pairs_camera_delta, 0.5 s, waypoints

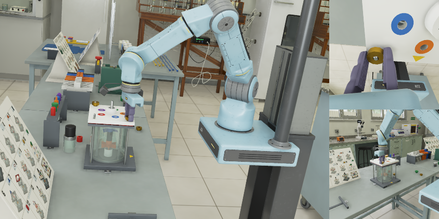R -130 20 1377, -12 95 29, -44 -31 84, 25. Base. Camera 1421, 12 -95 -29

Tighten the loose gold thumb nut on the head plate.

position x=+9 y=+1 z=+1 rotation rx=-5.4 ry=+41.7 rz=+12.7 grip=-8 | base forward=+0 left=+0 turn_left=+0.0
